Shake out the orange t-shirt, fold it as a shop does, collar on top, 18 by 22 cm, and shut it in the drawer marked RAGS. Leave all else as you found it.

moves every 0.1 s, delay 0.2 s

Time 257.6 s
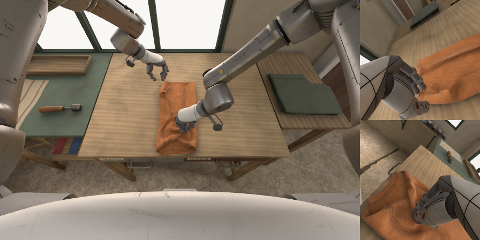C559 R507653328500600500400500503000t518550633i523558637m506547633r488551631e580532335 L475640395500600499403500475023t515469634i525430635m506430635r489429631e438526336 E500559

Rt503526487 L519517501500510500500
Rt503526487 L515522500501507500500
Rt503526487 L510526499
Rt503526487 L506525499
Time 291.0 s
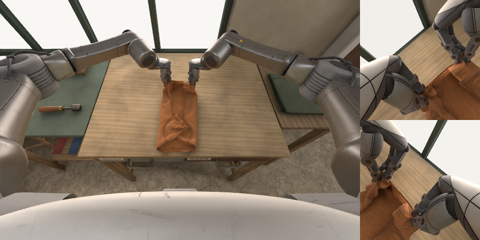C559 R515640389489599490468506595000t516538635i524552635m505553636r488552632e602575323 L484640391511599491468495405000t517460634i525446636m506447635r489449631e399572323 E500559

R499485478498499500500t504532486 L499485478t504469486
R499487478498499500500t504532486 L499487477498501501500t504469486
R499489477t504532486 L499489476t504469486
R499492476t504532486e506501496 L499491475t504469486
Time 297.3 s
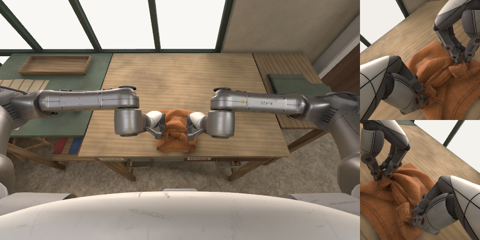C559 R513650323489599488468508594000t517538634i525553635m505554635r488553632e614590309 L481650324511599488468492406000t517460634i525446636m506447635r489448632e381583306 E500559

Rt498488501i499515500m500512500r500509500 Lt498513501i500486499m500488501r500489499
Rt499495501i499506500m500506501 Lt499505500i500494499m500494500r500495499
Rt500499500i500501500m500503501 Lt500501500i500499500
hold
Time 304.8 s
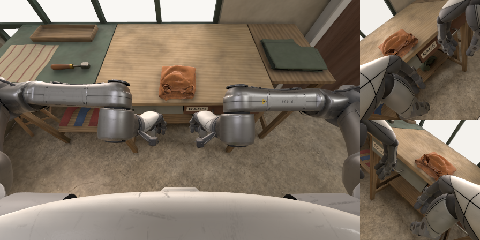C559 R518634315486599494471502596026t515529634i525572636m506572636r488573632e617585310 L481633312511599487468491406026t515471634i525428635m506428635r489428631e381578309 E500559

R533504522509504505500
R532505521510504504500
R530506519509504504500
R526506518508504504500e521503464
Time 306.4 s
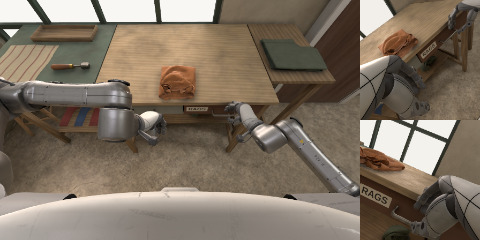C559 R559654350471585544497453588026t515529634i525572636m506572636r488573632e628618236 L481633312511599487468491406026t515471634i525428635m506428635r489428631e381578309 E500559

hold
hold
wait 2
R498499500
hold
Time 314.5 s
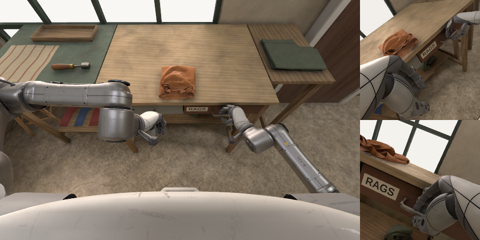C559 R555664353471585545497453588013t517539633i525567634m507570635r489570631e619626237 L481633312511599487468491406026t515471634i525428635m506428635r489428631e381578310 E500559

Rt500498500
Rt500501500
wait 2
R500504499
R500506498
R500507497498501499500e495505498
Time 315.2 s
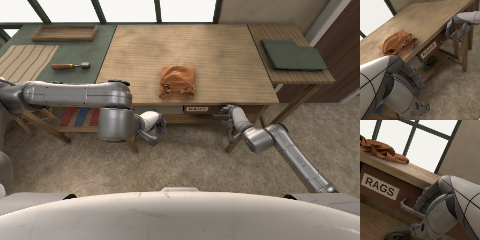C559 R555664353471585545497452588026t515526634i525567634m507570635r489570631e619626236 L481633312511599487468491406026t515471634i525428635m506428635r489428631e381578310 E500559

R500508495r500499500e494505496
R500508493i499495498e495503495
R500508492i499492498m500498499r500499499e497501495
R500508490r500498499e498501494
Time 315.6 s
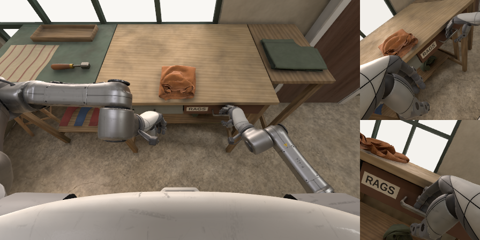C559 R555665353472585545498453588030t515526634i525572635m507573636r489572632e617627235 L481633312511599487468491406026t515471634i525428635m506428635r489428631e381578309 E500559

R500508489e498502493
R500507489i499490498m500494498r500495499e498501492
R500505489m500495499r500496499e498501493
R500502489m500498499r500498500e499500493
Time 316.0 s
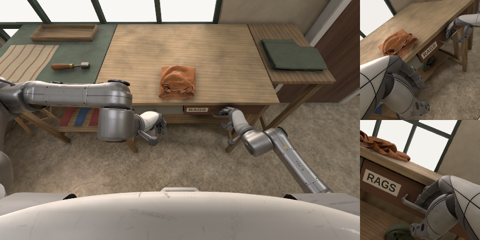C559 R555667350472585544498453588032t515526634i526576636m507574636r489573632e617627233 L481633312511599487468491406026t515471634i525428635m506428635r489428631e381577309 E500559

R500501488r500499500e499500492
R500500489
R500500491m500498500
Ri498487497
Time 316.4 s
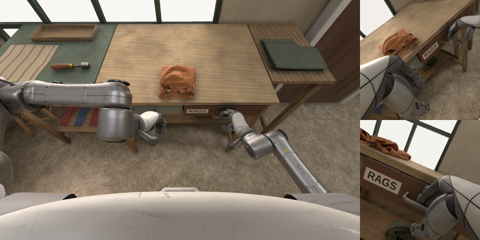C559 R555668348472585544498454589033t515526634i526578636m507573636r489573632e616628230 L481633312511599487468491406026t515471634i525428635m506428635r489428631e381577309 E500559

hold
hold
R500501491m500498499
R500501487r500499499
R500500481499499500500i499486497m500498499
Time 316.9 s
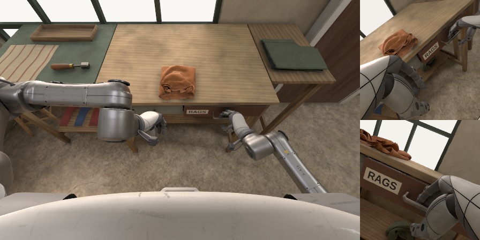C559 R555668347472586544498454589033t515526634i525578636m507573637r489573632e616628229 L481633312511599487468491406026t515471634i525428635m506428635r489428631e381577309 E500559

R500500477
R500500475m500498499
R499500475500499500500m500499500r500499500
R499500475
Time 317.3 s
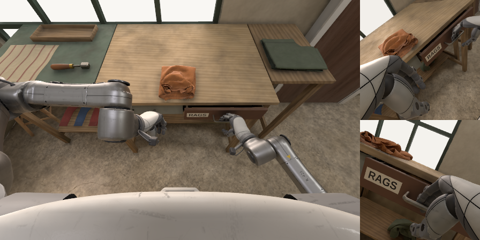C559 R555668340471586543497455589034t515526634i526578636m507574636r489573632e617626223 L481633312511599487468491406026t515471634i525428635m506428635r489428631e381577309 E500559

R499500475499499500500
R499500475
R499500475
R499500474500498500500
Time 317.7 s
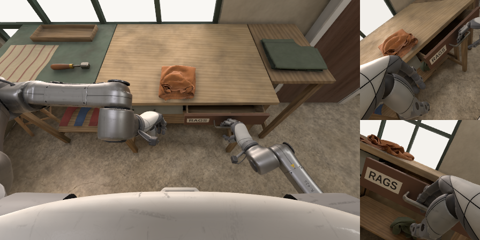C559 R555668332471586542497456590034t515526634i526579636m507574637r489574632e617624215 L481633312511599487468491406026t515471634i525428635m506428635r489428631e381577309 E500559

R499500475
R499499475499499500500r500499500
R499499475499499500500m500499499
R499500475
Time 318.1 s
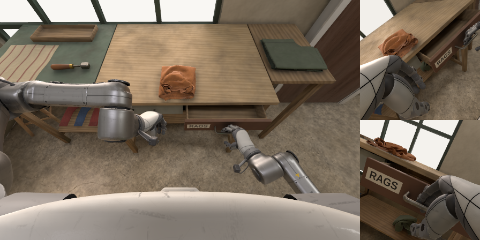C559 R555668325471586541496456589034t515526634i526579636m507574637r489573632e618622210 L481633312511599487468491406026t515471634i525428635m506428635r489428631e381577309 E500559

R499500475500498499500
R499499475
R499499475499499500500m500499500r501500500
R498499474499499500500
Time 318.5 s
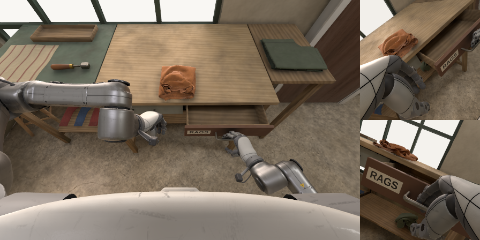C559 R555668316471587540494456590034t515526634i526579636m507574636r489573632e618618201 L481633312511599487468491406026t515471634i525428635m506428635r489428631e381577309 E500559

R498500475
R499500479500498500500m500499500
R499499483
R498500488r499495499
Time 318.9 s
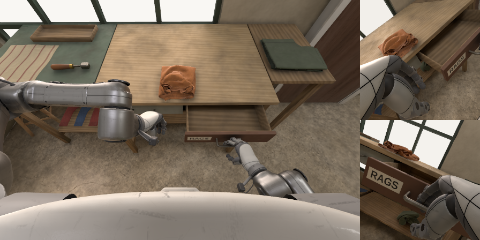C559 R555668309471587539494457590034t515526634i525579636m507574637r490574632e617616195 L481633312511599487468491406026t515471634i525428635m506428635r489428631e381577309 E500559

Rm500500499
hold
Rr500498499
R499499495r500499499
R499499493m500499500
R499499491
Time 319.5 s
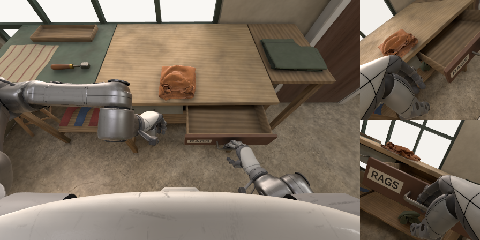C559 R555668306470587539493457590034t515526634i525579636m507575636r489571632e617614193 L481633312511599487468491406026t515471634i525428635m506428635r489428631e381577309 E500559

R499499489
R499499488
R498499488
R498499489r501499500
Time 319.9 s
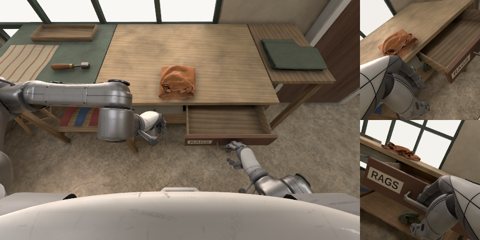C559 R555668305470587539493457590034t515526634i525579636m507575636r489572631e617613191 L481633312511599487468491406026t515471634i525428635m506428635r489428631e381577309 E500559

R499499489
R499499489
R498499489
R498499489r500499500
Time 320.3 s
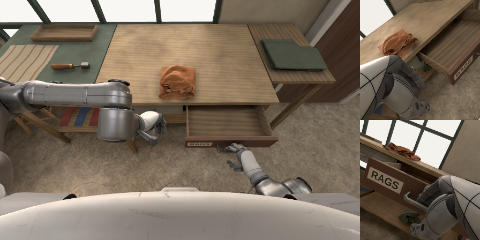C559 R555668303470587539493457590034t515526634i525579636m507575636r489572632e617612189 L481633312511599487468491406026t515471634i525428635m506428635r489428631e381577309 E500559

R499499489
R499499489
R498499489
R498499489m499500500
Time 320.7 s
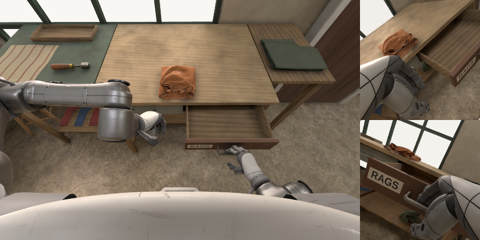C559 R555668300470587539493457590034t515526634i525579636m507575636r490572632e616611187 L481633312511599487468491406026t515471634i525428635m506428635r489428631e381577309 E500559

R499499489
R499499489r500499499
R498499489m500494499
R498499489
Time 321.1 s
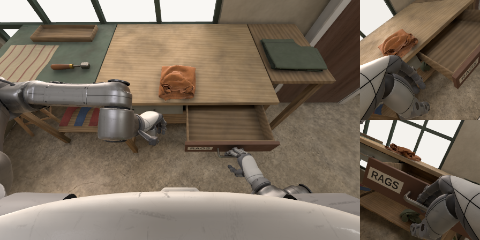C559 R555668297470587539493457590034t515526634i525579636m506575636r490572632e616609184 L481633312511599487468491406026t515471634i525428635m506428635r489428631e381577309 E500559

R499499488i499485497
R499499489m500498499
R499499489i499485497
R499499489
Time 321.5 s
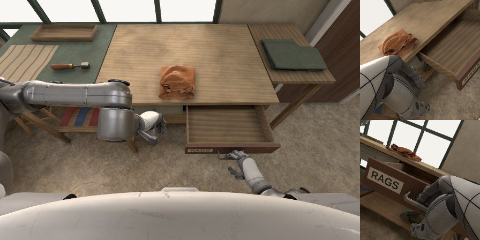C559 R555668295470587539493457590033t515526634i525579636m506572636r489572631e615608182 L481633312511599487468491406026t515471634i525428635m506428635r489428631e381577309 E500559

R499499489
R498499489
R498499489
R499499489m500499499
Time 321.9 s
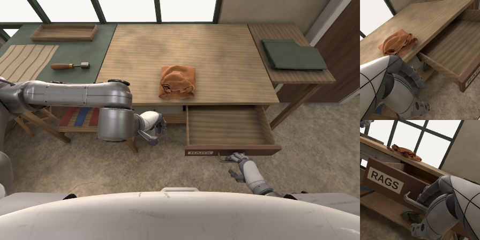C559 R555668292470587539493457590033t515526634i525578636m506572636r489572631e615606179 L481633312511599487468491406026t515471634i525428635m506428635r489428631e381577309 E500559

R499499489i499485497
R499499489
R499499489
R499499489
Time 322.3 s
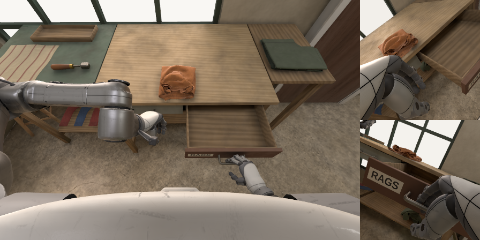C559 R555668290470587539493457590033t515526634i525578636m506573636r489572631e614605178 L481633312511599487468491406026t515471634i525428635m506428635r489428631e381577309 E500559

R499499489
R499499489
R499499489i499484496
R499499489m500499500
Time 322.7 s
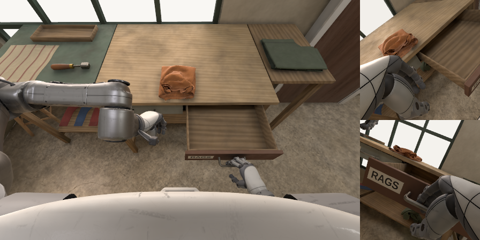C559 R555668288470587539493457590033t515526634i525578636m506573636r489572631e614603176 L481633312511599487468491406026t515471634i525428635m506428635r489428631e381577309 E500559

R499499488
R499499488
R499499489
R499499490
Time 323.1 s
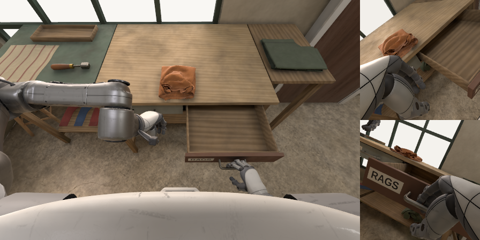C559 R555668285470587539493457590033t515526634i525578636m506573636r489572631e613601174 L481633312511599487468491406026t515471634i525428635m506428635r489428631e381577309 E500559

R499499489m501500500
R498499489
R498499488
R499499489
